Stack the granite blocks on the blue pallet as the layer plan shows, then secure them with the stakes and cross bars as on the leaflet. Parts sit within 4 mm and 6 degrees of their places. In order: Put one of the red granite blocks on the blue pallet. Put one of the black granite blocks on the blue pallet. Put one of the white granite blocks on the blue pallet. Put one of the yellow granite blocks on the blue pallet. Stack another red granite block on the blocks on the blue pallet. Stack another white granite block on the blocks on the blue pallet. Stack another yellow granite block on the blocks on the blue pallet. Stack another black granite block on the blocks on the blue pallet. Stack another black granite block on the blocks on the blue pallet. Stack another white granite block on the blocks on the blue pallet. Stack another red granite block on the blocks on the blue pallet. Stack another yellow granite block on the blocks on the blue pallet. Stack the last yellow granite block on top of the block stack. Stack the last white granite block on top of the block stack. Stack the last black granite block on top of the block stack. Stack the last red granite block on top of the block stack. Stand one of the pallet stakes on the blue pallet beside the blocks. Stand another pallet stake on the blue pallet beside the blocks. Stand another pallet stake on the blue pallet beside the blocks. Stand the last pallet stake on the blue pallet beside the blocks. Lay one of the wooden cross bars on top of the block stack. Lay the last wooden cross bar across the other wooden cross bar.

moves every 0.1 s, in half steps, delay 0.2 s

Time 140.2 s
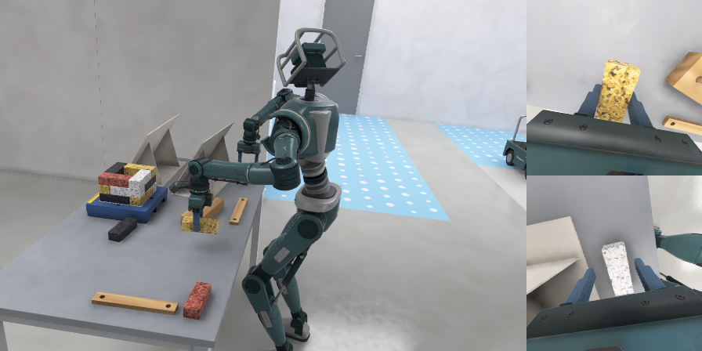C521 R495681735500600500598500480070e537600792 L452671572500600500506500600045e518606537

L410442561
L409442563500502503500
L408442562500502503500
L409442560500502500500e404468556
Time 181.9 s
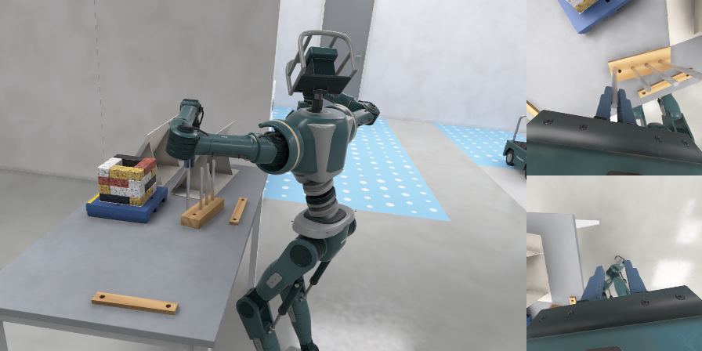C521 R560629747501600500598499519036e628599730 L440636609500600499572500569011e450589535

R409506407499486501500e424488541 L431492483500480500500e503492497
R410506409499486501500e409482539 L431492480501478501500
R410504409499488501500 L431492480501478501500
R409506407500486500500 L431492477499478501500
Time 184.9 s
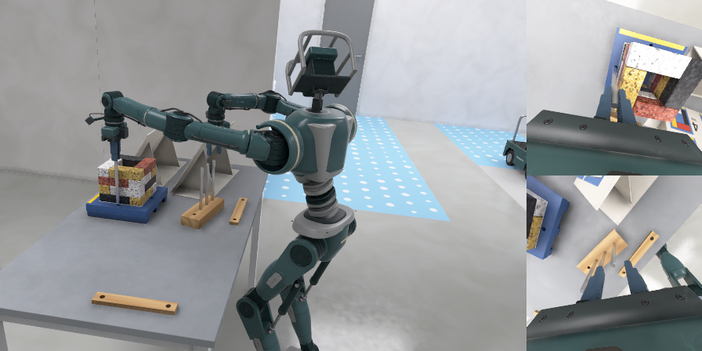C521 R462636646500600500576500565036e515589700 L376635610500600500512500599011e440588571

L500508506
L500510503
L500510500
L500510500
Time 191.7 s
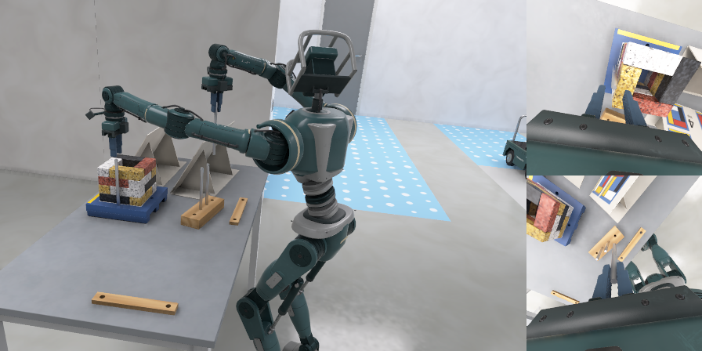C521 R462592644500600501575500566011e521558685 L376631610500600500511500599032e441586572

B498492536
B498490543
B497488551
B497487558
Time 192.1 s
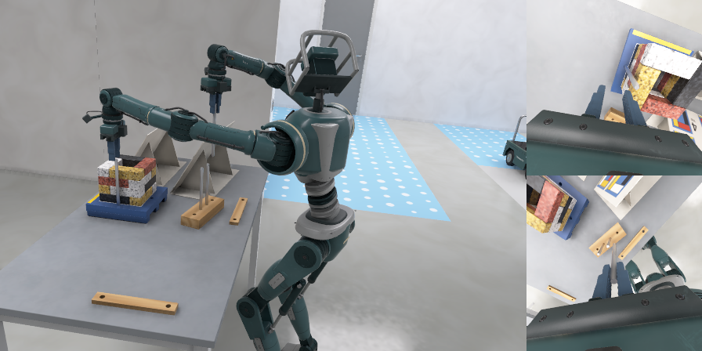C521 R462592636500600501568500573011e517558683 L380631593500600500501500600032e448586563

B497486563
B498485568
B497484573
B497483577
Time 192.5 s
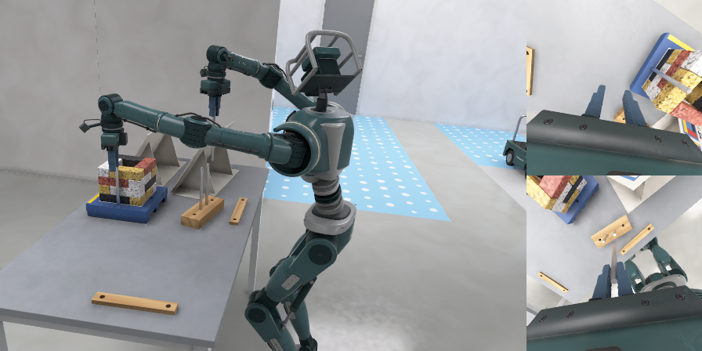C521 R464592621500600501554499584011e509558678 L390631565500600500483500598032e463586547

B497482581
B497481584
B496481585
B496480587
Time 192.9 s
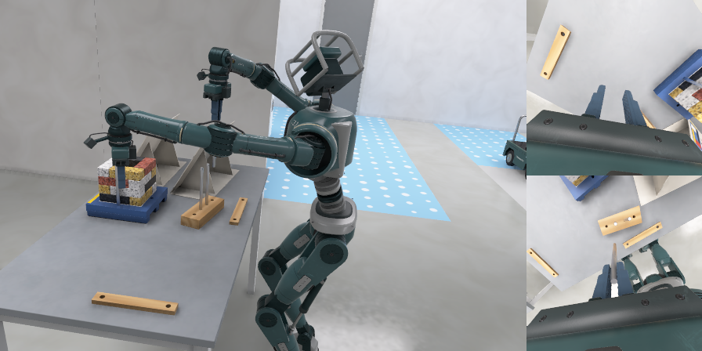C521 R468592606500600501536499593011e500558670 L408631536500600500463500593032e486586532

B497481586
B497481586
B497481584
R500500500499500499500 B496481583
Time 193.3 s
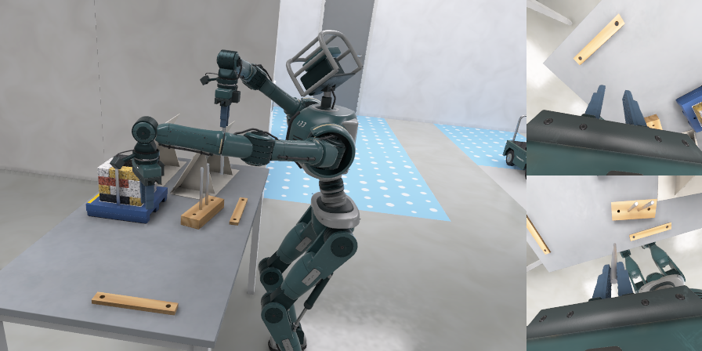C521 R480592588500600501508499600011e493558659 L441631504500600500439500579032e514586522

B497482579
B497484575
B497484571
B497486565
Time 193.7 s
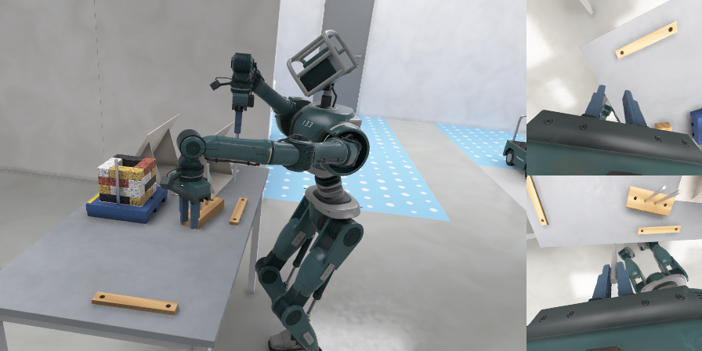C521 R491592577500600500487500599011e489558648 L471631487500600500424500565032e542586519

B497487560
B498488554
B498489546
B498491539
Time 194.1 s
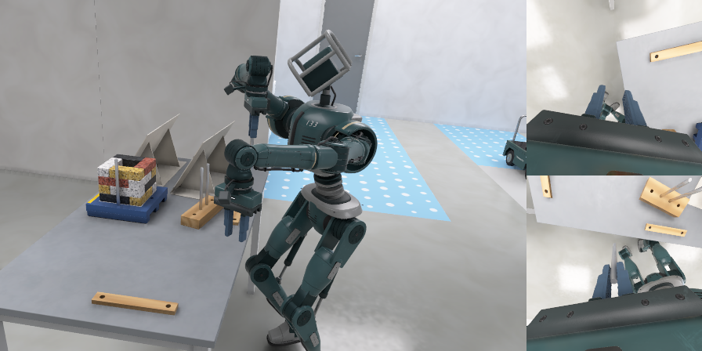C521 R505592568500600500467500595011e488558639 L503631476500600500412500548032e562586522

B498493531
B499495523
B500497515
hold
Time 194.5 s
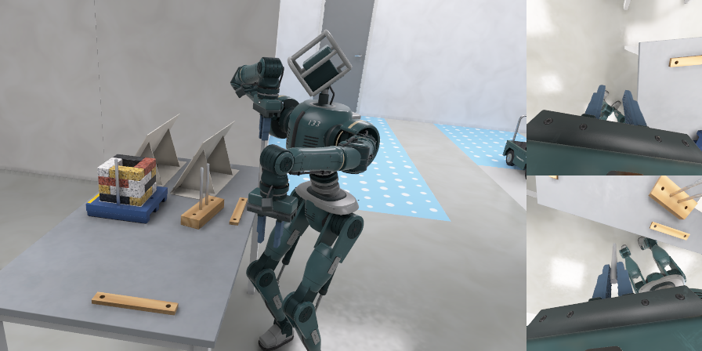C521 R512592565500600500459500591011e488558634 L519631473500600500408500539032e573586524

hold
hold
hold
hold
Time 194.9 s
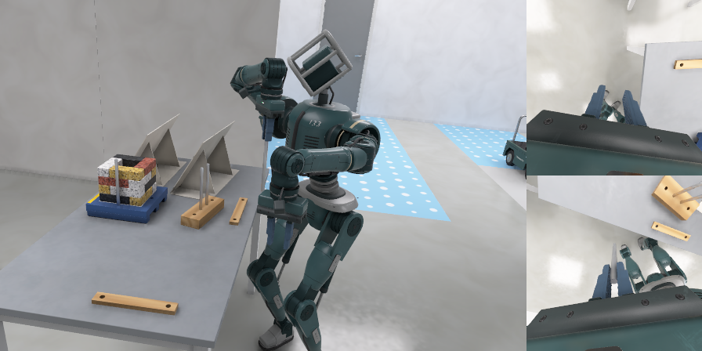C521 R512592565500600500458500591011e488558633 L520631473500600500408500538032e574586525

R489500506
R474502517500502500500
R449504537501506499500
R430504555501510499500
R413504567500512500500
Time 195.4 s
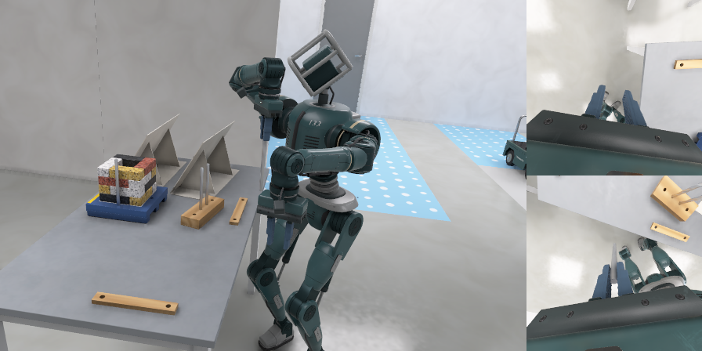C521 R509593567500600500459500591011e483558637 L520631473500600500408500538032e574586525

R405504573500512500500
R401504577501512499500
R401504577501512499500e445502588
R401504577500512500500e460496591
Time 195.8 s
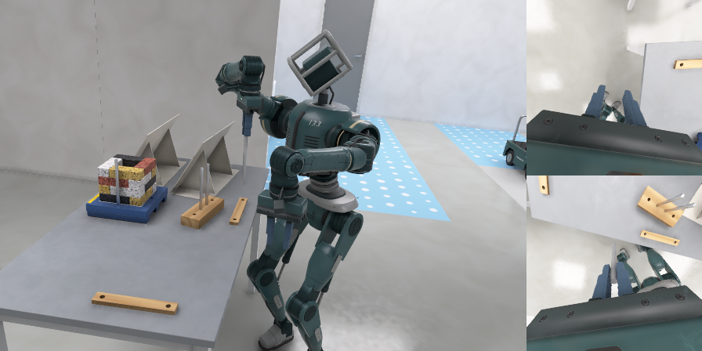C521 R488594583501600500467500595011e468559653 L520631473500600500408500538032e574586525

R404504577500512500500e465502588
R404504577500512500500e466514581
R401504577501512501500e470518576
R402506576501512501500e477518572
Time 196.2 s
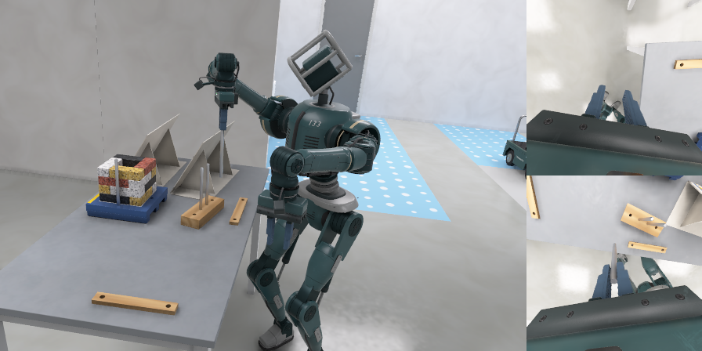C521 R470595597501600500475501597011e459560672 L520631473500600500408500538032e574586525

R402504576501512501500e488506568
R400504576500512500500e493504567
R402504576500512500500e492512558
R401506577500512500500e492518550
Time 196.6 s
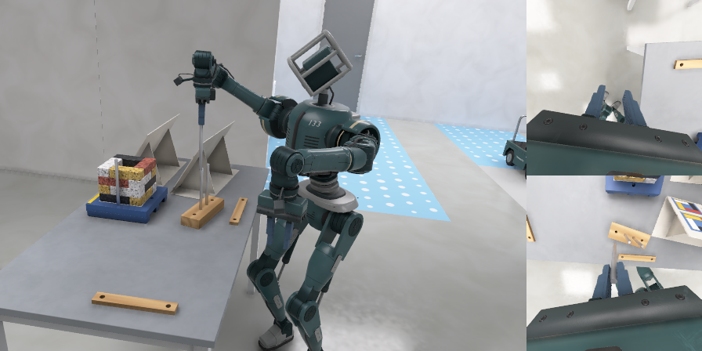C521 R449596613501600500483500599011e456563687 L520631473500600500408500538032e574586525

R401504577501512501500
R401504577501512501500
R402504576501512501500
R401506577500512500500
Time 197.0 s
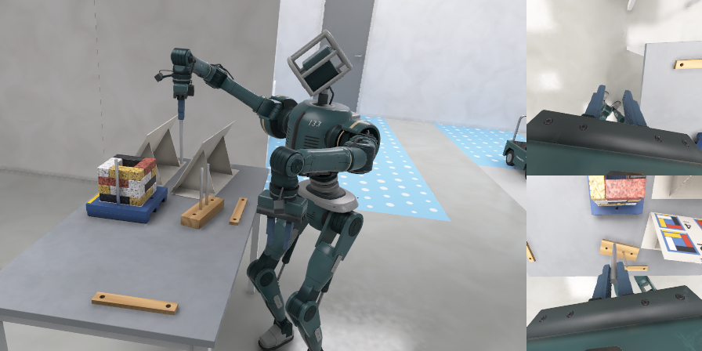C521 R425597631501600500493500600011e454567696 L520631473500600500408500538032e574586525

R402504576500512500500
R401504577501512501500
R404506574501512501500
R413508567500512503500
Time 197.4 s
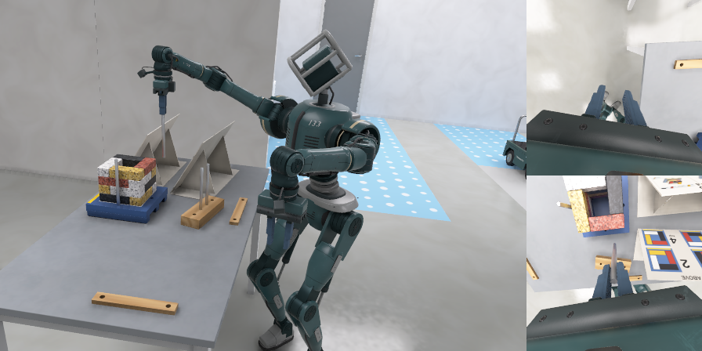C521 R407598645502600500501500600011e453569698 L520631473500600500408500538032e574586525

R426516557500510503500
R445536542
R460562528501504501500
R468590520501504501500
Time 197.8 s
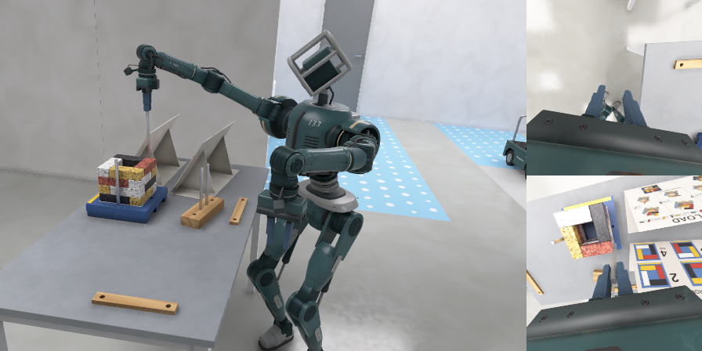C521 R390601658501600499508501600011e452572693 L520631473500600500408500538032e574586525

R472608518
R479612514500502500500
R485598505e495532517
R491574486e496522499
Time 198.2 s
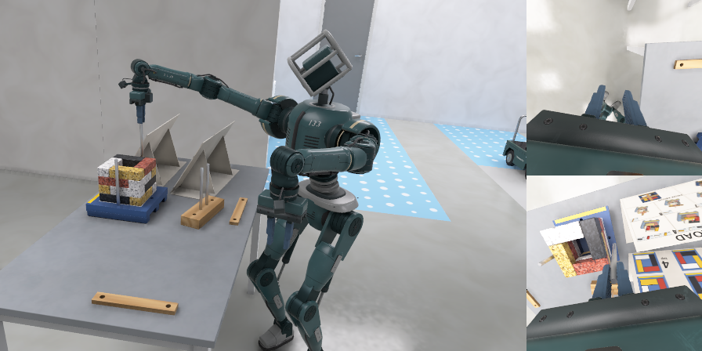C521 R384620663501600500510500599011e449581697 L520631473500600500408500538032e574586525

R495546473e495518485
R496524466
R496510472
R498500482
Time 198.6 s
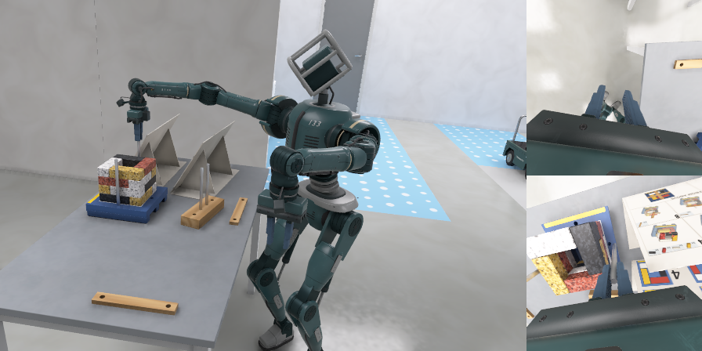C521 R382634660501600500511500599011e448585695 L520631473500600500408500538032e574586525

hold
hold
R500500500
hold
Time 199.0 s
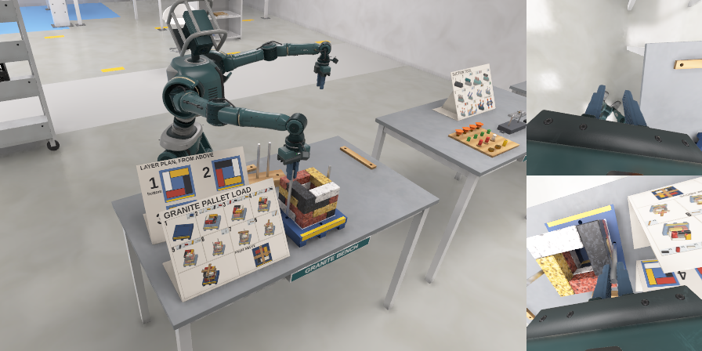C534 R536698543500600501416500445011e466649572 L590694767500600500529500404032e515649776

R499504504
R497508506
R497510505
R498510502
R500512502
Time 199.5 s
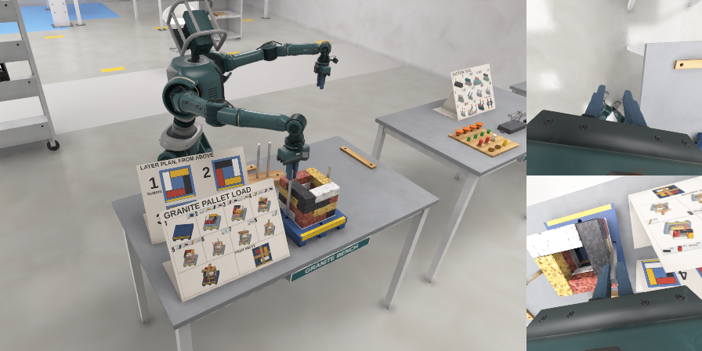C534 R535700544500600501416500445011e465649571 L590694767500600500529500404032e515649776

R500512502
R500510500
R500510498
R500510500
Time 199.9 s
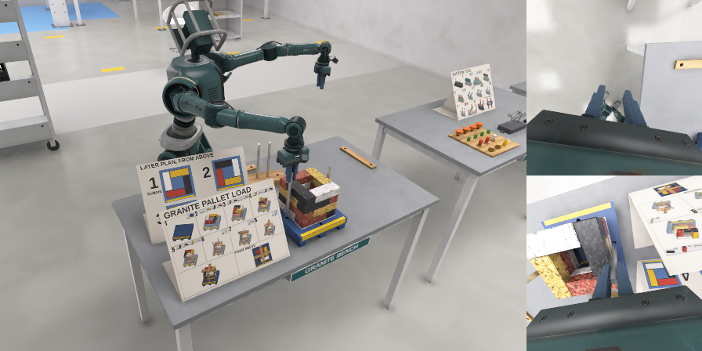C534 R535702544500600501416500445011e465650570 L590694767500600500529500404032e515649776

R502516500
R500500498
R500500498
hold
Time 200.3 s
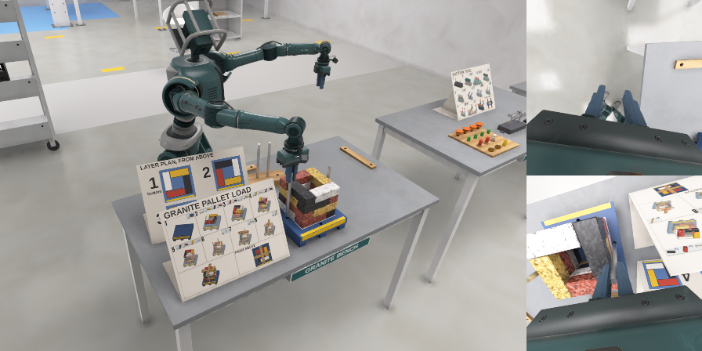C534 R535702545500600500416500445011e465650570 L590694767500600500529500404032e515649776

hold
hold
hold
R500494500
R500490500
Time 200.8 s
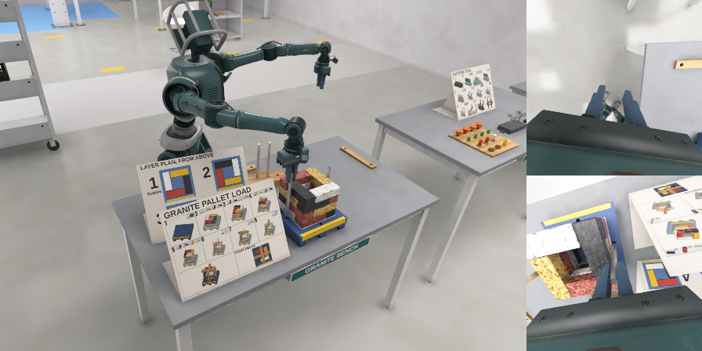C534 R535702544500600501416500445011e465650570 L590694767500600500529500404032e515649776

R500484502
R500486502
R500490500
hold
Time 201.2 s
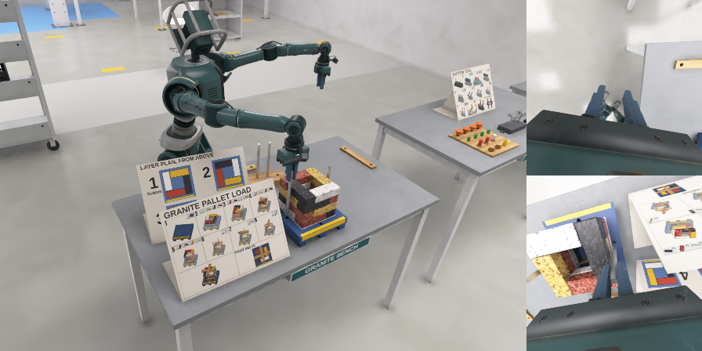C534 R535700545500600501416500445011e465649570 L590694767500600500529500404032e515649776

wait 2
R500502500
R502506500
R502508500498500498500
R500508500
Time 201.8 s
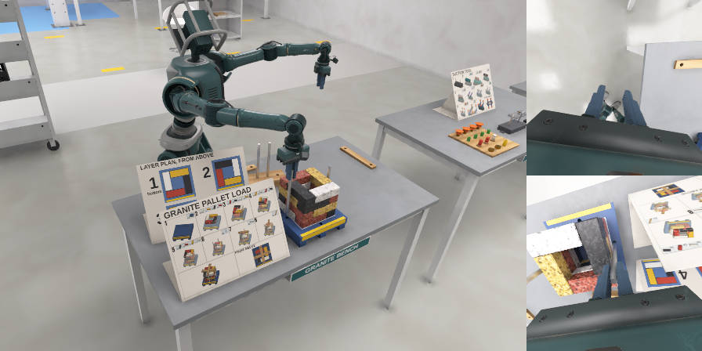C534 R535700544500600501416500445011e465649571 L590694767500600500529500404032e515649776

R500508498
R500510500
R500512500
R500512500
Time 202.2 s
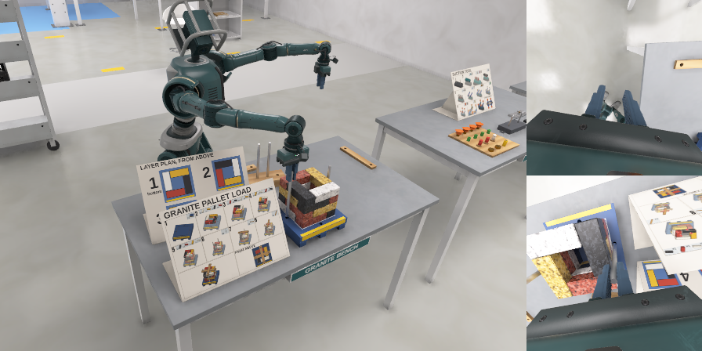C534 R535702544500600500416500445011e464650570 L590694767500600500529500404032e515649776

R500510500
R500510500
R500512500
R500512500
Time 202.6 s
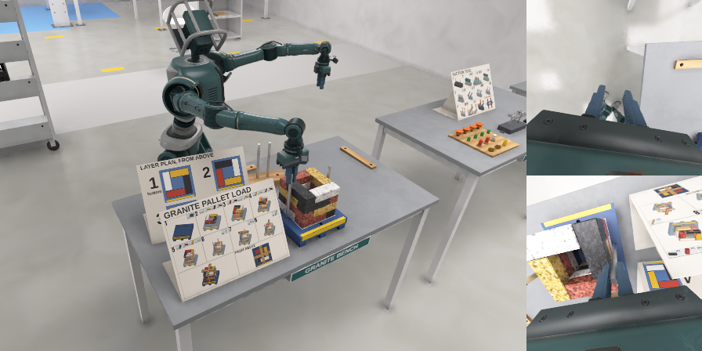C534 R535704544500600499416500445011e464651569 L590694767500600500529500404032e515649776

R500510500
R500510500
R500510500
R500510500
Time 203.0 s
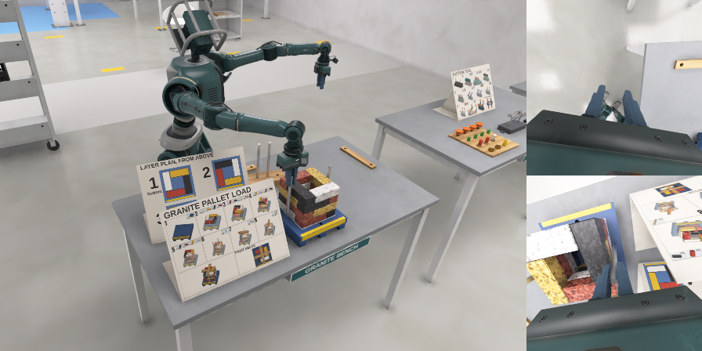C534 R535706544500600500416500445011e464652569 L590694767500600500529500404032e515649776

R500512500
R500512500
R500508500
R500506500
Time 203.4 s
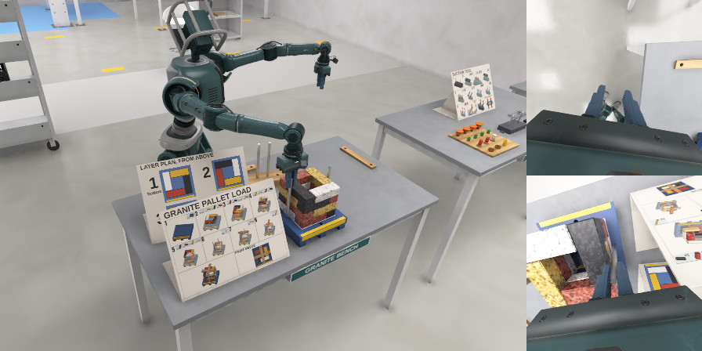C534 R535709544500600500416500445011e464653569 L590694767500600500529500404032e515649776

hold
hold
R500500500
hold
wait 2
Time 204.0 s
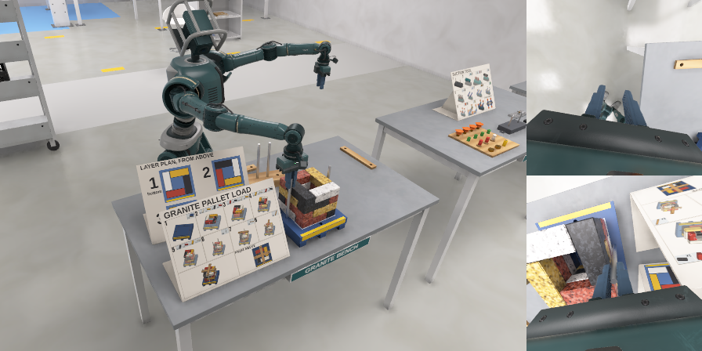C534 R535709544500600500416500445011e464653569 L590694767500600500529500404032e515649776

hold
hold
R500502500500500500521
hold
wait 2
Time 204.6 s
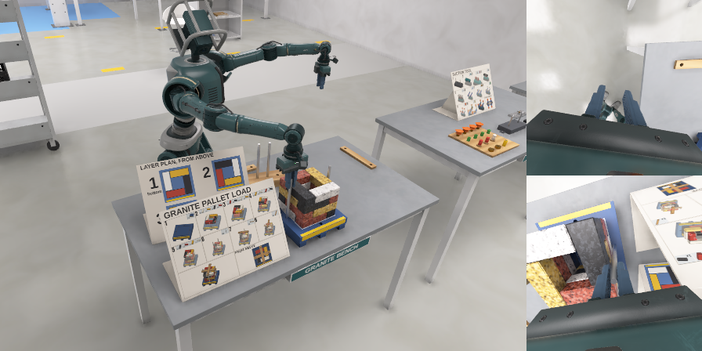C534 R535709544500600500416500445021e464653569 L590694767500600500529500404032e515649776

hold
hold
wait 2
R500486500
R500468500
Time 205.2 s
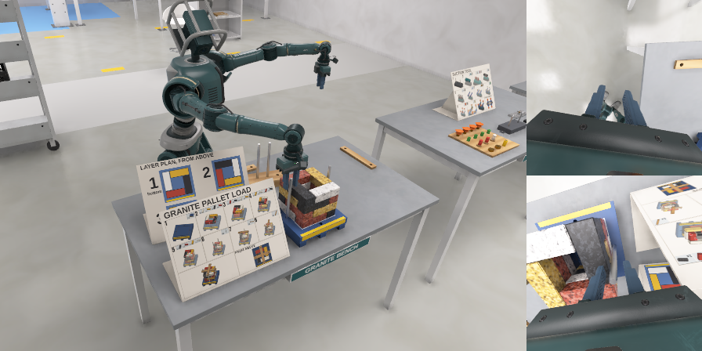C534 R535709544500600500416500445032e464653569 L590694767500600500529500404032e515649776

R500442502
R499426506500500500504
R496432517500494500500
R494454533500488500500
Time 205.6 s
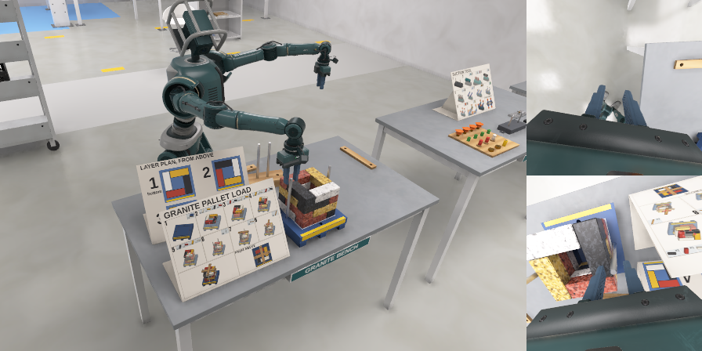C534 R535698544501600500416500445036e464649570 L590694767500600500529500404032e515649776

R488478558500478500500
R483494581500470502500
R479504598500462502500
R478510604502460500500
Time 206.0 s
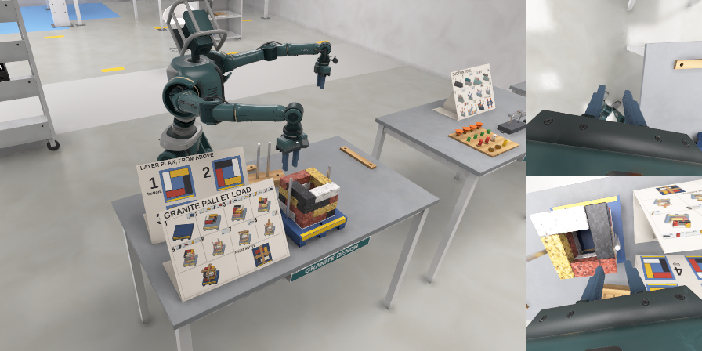C534 R533692556500600499425500434036e458646567 L590694767500600500529500404032e515649776

R476514608502460500500
R478512606502460502500e487496496
R478512608500460502500
R478512608500460502500
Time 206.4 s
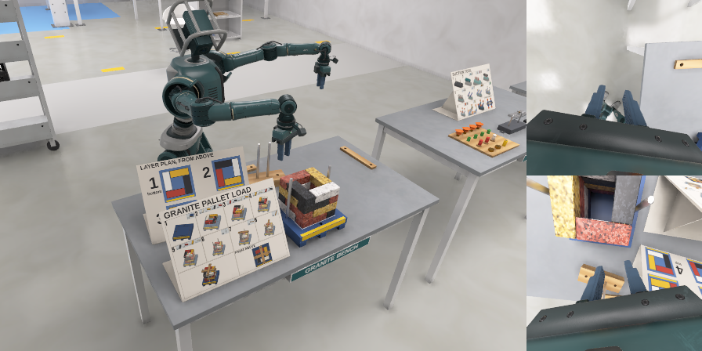C534 R527694580500600499450500413036e453646565 L590694767500600500529500404032e515649776

R476512606502458502500
R476512606502458502500
R478512606502460500500
R480512604500462500500e526490517
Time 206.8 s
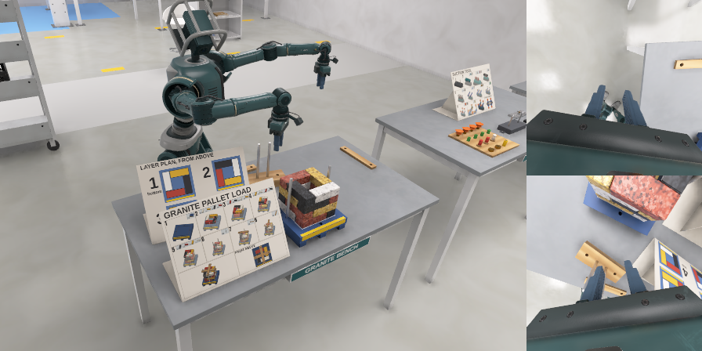C534 R523696599500600500475500403036e455646566 L590694767500600500529500404032e515649776

R480512592500464500500e527486519
R482508575500470500500e527490519
R487504552502480502500
R494504533502488502500
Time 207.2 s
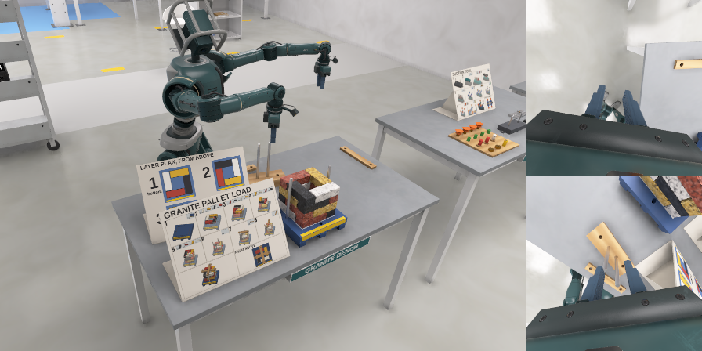C534 R518698620500600499502499400036e461643569 L590694767500600500529500404032e515649776

R498504514
hold
hold
R497502496
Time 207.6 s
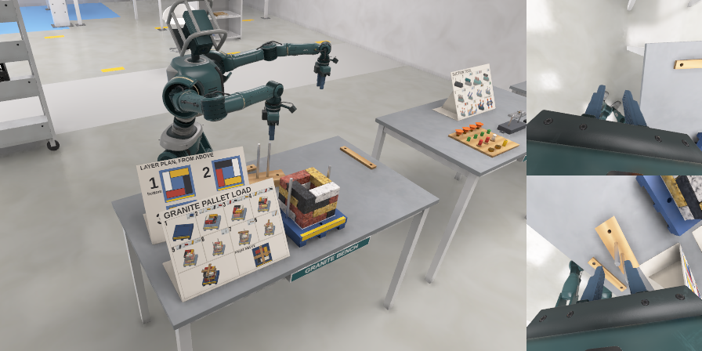C534 R518699622500600500505500400036e463643571 L590694767500600500529500404032e515649776

R493506495500500498500
R491510493
R493514493
R495524495
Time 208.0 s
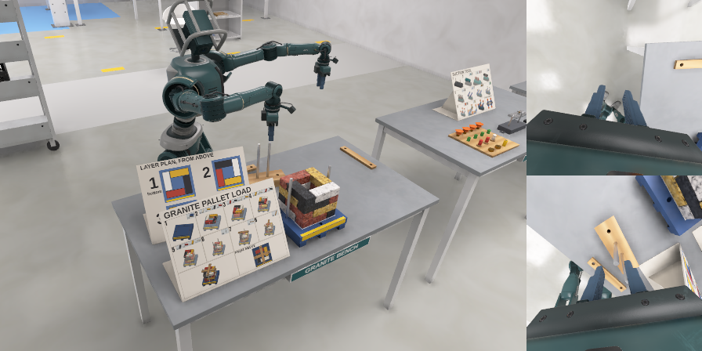C534 R517700622501600500505500400036e461644569 L590694767500600500529500404032e515649776

R500534498
R500538500
R500538500
R500536500
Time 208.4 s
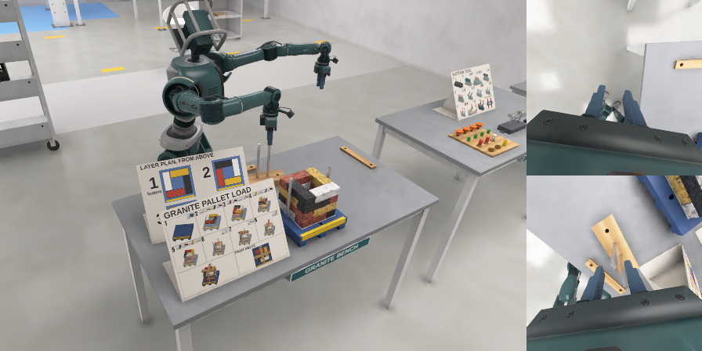C534 R516706621500600500505500400036e461647569 L590694767500600500529500404032e515649776

R500534500500500500464
R500526500
R500516500
hold
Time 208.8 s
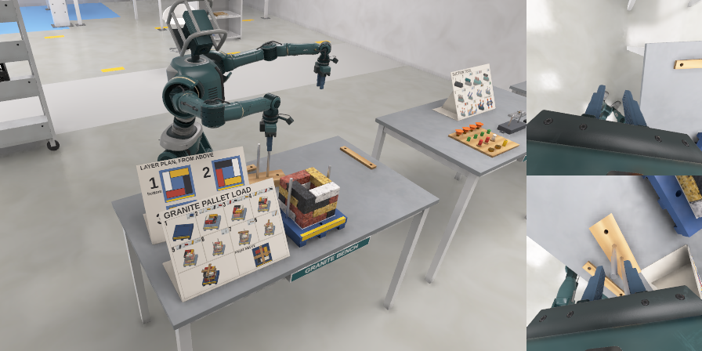C534 R516713621500600500505500400026e462650568 L590694767500600500529500404032e515649776

R500502500
hold
hold
hold
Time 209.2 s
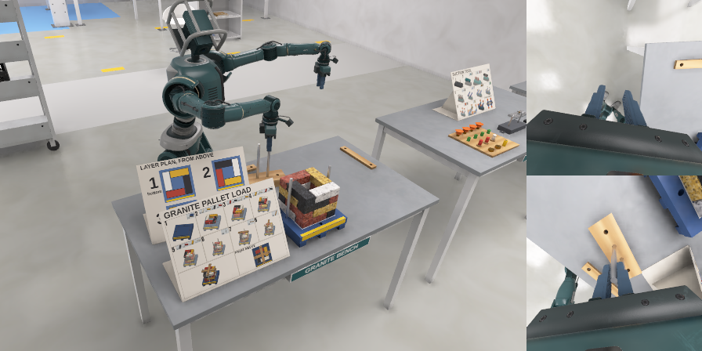C534 R516714621500600500505500400011e462650568 L590694767500600500529500404032e515649776

hold
R500488500
R500476500
R502464500
R502460500
R502458498
R505458491500496500500e494482501
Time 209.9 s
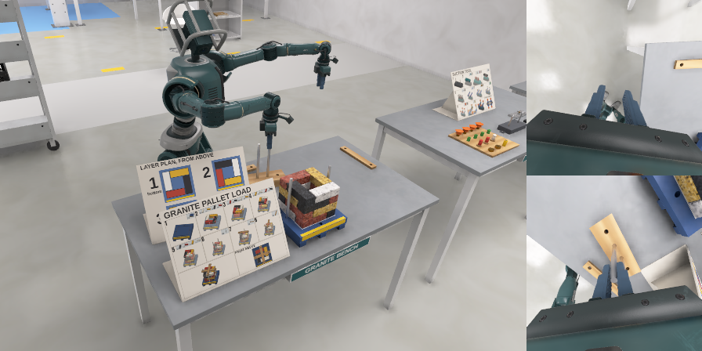C534 R516708621500600500505500400011e461648569 L590694767500600500529500404032e515649776

R515466474500490500500e492484499
R526474454500482500500
R537484432500474500500
R547490417498468500500
